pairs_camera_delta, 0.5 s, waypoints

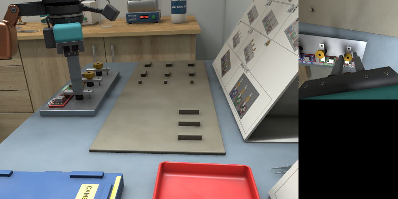R -147 -34 570, 6 92 38, 25 36 -90, 30. Camera 230, -5 -92 -38

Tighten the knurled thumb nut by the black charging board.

position x=+0 y=+0 z=+0 rotation rx=-1.1 ry=-20.9 rz=-8.5 grip=+1
